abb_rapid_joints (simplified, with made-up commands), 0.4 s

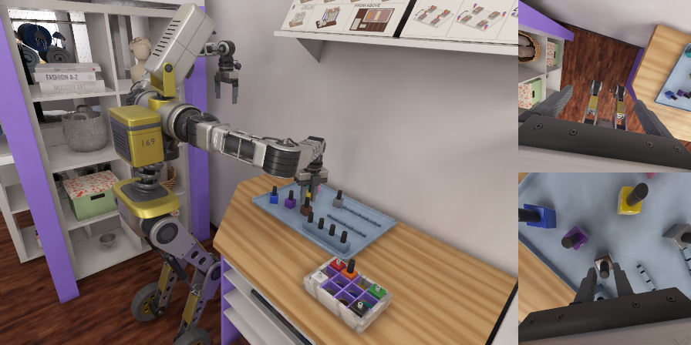R joints 88 86 -99 108 -94 80 138, 359 -428 69, 0 0 -100, 90 -43 0, 30. L joints 128 30 -98 97 -56 97 -114, 391 101 334, 0 0 -100, 0 -100 0, 110. Torso joints 378. Base. Camera -453 -981 628, 64 64 -43, 72 -69 5
T_ROB_R: MoveAbsJ [88.5,86.4,-98.8,108.5,-93.5,80.0,137.7], v10, fine, tool0;
T_ROB_R: g_MoveTo 29.8;
T_ROB_L: MoveAbsJ [128.2,30.2,-98.3,96.8,-56.0,97.4,-113.5], v10, fine, tool0;
T_ROB_L: g_MoveTo 110.0;
Set_torso [378.1];
Set_base [0.0,0.0,0.0];

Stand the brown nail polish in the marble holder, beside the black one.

T_ROB_R: MoveAbsJ [88.2,86.1,-98.9,108.1,-93.3,79.7,137.4], v10, fine, tool0;
Set_base [-0.2,0.0,0.0];
